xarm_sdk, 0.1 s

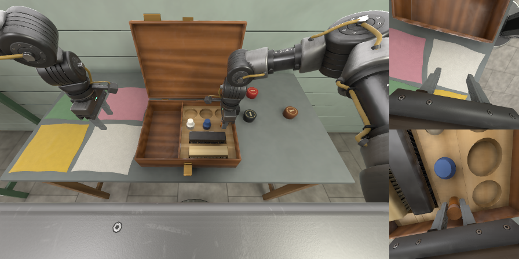R 509 -134 83, 0 0 -100, 100 0 0, 27. L 441 324 204, 1 0 -100, -100 1 -1, 58. Base. Head 0 57. Camera 120 0 634, 54 0 -84, 0 -100 0
right.set_servo_cartesian([508.9, -133.6, 82.5, 179.9, -0.1, 89.8])
right.set_gripper_position(206)
left.set_servo_cartesian([441.1, 324.2, 203.7, -179.7, 0.1, -90.5])
left.set_gripper_position(451)
base.move(0.0, 0.0, 0.0)
head.move(0.0, 57.2)

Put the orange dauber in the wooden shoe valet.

right.set_servo_cartesian([509.1, -133.5, 77.4, 179.8, -0.1, 89.8])
right.set_gripper_position(165)
left.set_servo_cartesian([441.0, 324.0, 203.7, -179.7, 0.1, -90.5])
